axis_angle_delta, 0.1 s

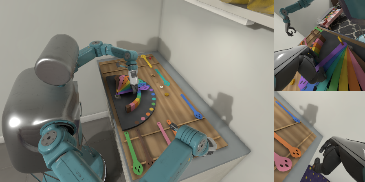R 631 -398 123, 0 0 -100, 100 0 0, 13, tips 17 27 106, 17 67 108, 6 43 74. L 519 123 51, -1 0 -100, 3 100 0, 13, tips 17 -27 106, 17 -67 108, 6 -43 74. Base. Camera 301 -587 719, 24 70 -67, 95 -32 1

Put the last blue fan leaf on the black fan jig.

right thumb: -0.1 -0.1 0.1; index: 0.0 0.0 0.0; middle: 0.0 0.0 0.0
left position: 0.0 0.0 0.9; gripper: 1.3; thumb: 0.0 0.0 0.1; index: 0.0 0.0 0.0; middle: 0.0 0.0 -0.1
base: 0.0 0.0 0.0
